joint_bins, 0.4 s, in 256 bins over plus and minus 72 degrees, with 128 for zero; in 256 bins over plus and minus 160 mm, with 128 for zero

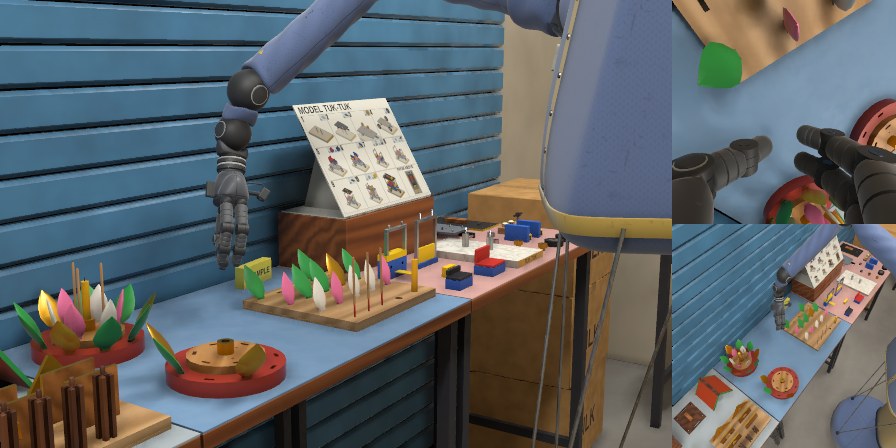R joints 113 44 -147 97 -30 27 25, 775 -322 105, -3 40 -91, -49 79 37, 23, tips 0 -24 176, 15 22 178, -15 22 178. Torso joints 811. Base. Camera 274 1370 503, 16 -97 -19, -99 -16 -1

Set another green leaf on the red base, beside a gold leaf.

121 146 136 121 125 137 66 39 128 128 128 128 128 128 128 128 128 128 128 128 128
